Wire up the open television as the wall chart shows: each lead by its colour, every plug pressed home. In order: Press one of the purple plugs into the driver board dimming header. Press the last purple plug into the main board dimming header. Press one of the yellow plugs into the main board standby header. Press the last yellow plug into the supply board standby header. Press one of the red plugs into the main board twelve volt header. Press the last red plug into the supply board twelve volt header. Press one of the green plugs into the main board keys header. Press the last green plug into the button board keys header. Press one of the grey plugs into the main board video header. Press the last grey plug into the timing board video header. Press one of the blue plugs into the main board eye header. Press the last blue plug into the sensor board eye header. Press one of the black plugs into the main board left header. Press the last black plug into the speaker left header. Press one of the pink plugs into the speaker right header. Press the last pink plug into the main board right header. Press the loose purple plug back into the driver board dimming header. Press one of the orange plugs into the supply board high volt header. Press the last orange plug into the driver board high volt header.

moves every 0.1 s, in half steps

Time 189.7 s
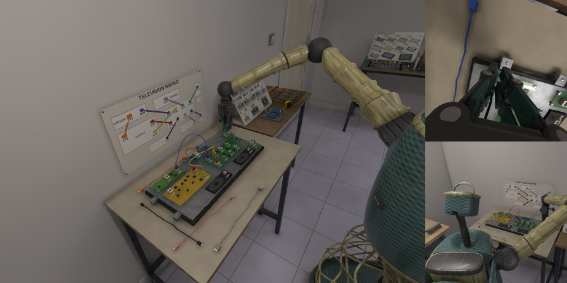C534 R510657524500600500580500440008e624560526

hold
R500508500
hold
hold
R500500500
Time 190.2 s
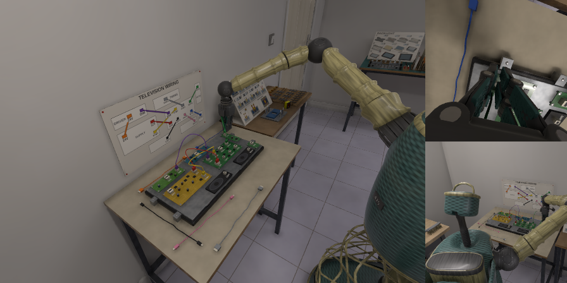C534 R510657524499600499580500440008e624561526

R500494500
R502490499
R504490500
hold
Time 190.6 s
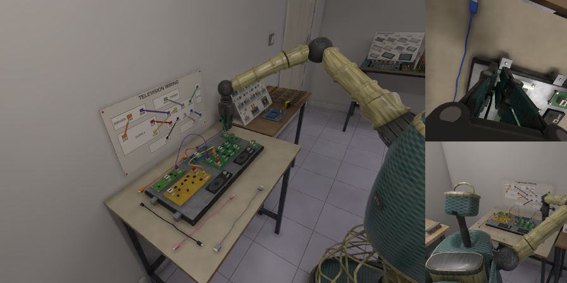C534 R511655524500600500580500440008e625560526

hold
hold
R498504496504500498500
R498510496505500496500
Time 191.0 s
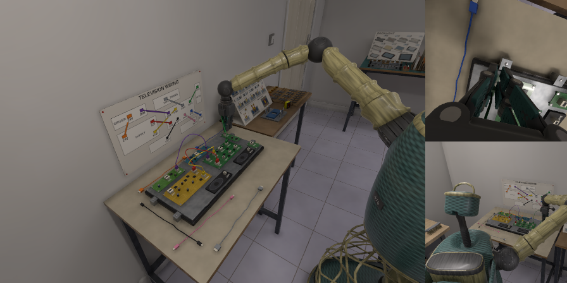C534 R510656524501600501580500440008e624560525

R499518498498500501500
R503522501492500506500
R503524501495500504500
R500522500503500497500
